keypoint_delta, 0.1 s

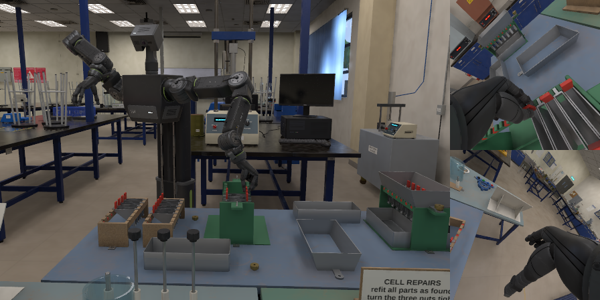R -584 66 1532, 0 100 0, -54 0 -84, 81, tips 13 -10 103, 18 89 104, 3 90 105, -11 90 102, -24 88 86. L 89 381 1324, -15 99 -5, -99 -15 -8, 3, tips 12 -30 105, 21 -44 106, 5 -46 106, -9 -36 47, -18 -35 42. Base. Camera 562, 0 17 99, 100 -1 0

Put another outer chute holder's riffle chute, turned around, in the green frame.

R500500500 L500502500496499500505500500t500500500i500499500m500499499r500500500l500500500 B500500500
